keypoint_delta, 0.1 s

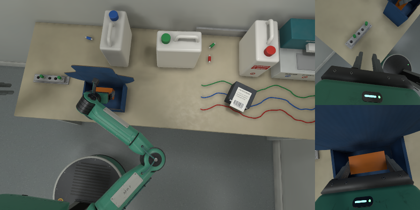R -307 982 270, 4 87 49, 100 0 -8, 99. L -730 876 261, 45 87 22, 46 -1 -89, 29. Base. Camera 1883, -2 98 20, 100 2 0

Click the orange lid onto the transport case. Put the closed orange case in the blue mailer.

R500518501514500499485500501 L500500500499501500499501500 B500500500
